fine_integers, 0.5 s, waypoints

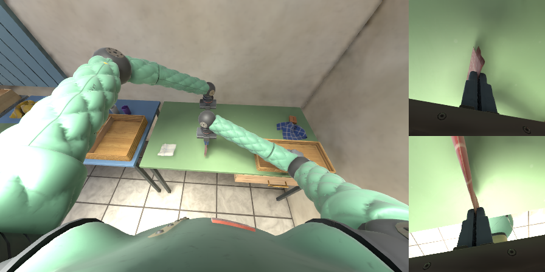R 624 -13 967, 0 -1 -100, -5 -100 1, 2. L 876 -24 968, 0 -1 -100, -5 -100 1, 2. Base. Head 0 52. Camera 141 1 1667, 61 0 -79, 0 -100 0
62362,-1339,96742,31351,-776,53,215,87571,-2425,96818,31348,-786,-13,206,0,0,0,9,9085

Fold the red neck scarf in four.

62496,-1492,96654,31359,-777,39,197,87665,-2589,96681,31358,-784,-13,96,1,-7,1,29,9083
